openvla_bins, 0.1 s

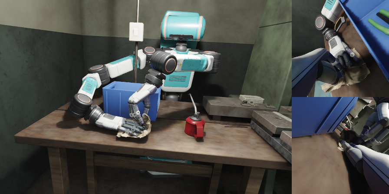R -82 173 678, 34 91 22, 93 -29 -22, 26, tips 56 104 74, 27 140 92, 4 150 97, -18 141 93, -39 120 81. L -15 83 636, 15 97 18, 98 -17 9, 0, tips 14 -47 121, 22 -56 122, 4 -55 122, -13 -52 119, -28 -54 107. Camera 1036, 5 -95 -29

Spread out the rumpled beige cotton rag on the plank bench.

128 128 128 128 128 128 31 128 128 128 128 128 128 128 128 129 128 128 128 128 128 128 126 130 129 128 126 128 1 128 128 128 128 128 128 128 128 128 128 128 128 128 128 128
